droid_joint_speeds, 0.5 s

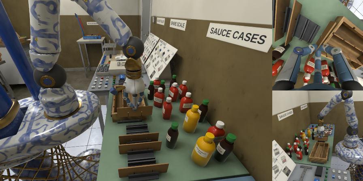R joints 7 10 -24 128 6 43 -106, 353 -171 115, 1 -1 -100, 33 94 -1, 0, tips 0 -9 146, 6 5 145, -6 5 145. Torso joints 529. Base. Camera 180 -561 465, 36 77 -53, 91 -42 0

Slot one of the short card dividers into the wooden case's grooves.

[-0.30, -0.20, 0.19, 0.11, -0.13, 0.07, 0.58, 1.00, 0.000, 0.000, 0.000, 0.000, 0.000, 0.000, 0.000, 0.000, 0.000, 0.000, 0.000, 0.000, 0.000]
